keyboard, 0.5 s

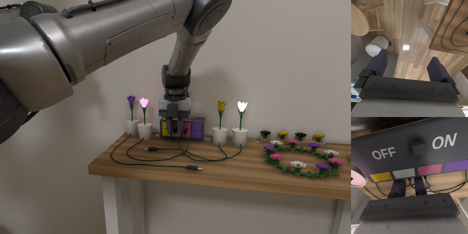R -2 263 764, 0 100 0, 98 0 -19, 22. L -357 100 704, 0 100 0, 98 0 -18, 94. Base. Camera 310, 0 28 96, 100 0 0

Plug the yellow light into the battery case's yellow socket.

R> a4 r29 s8 q15
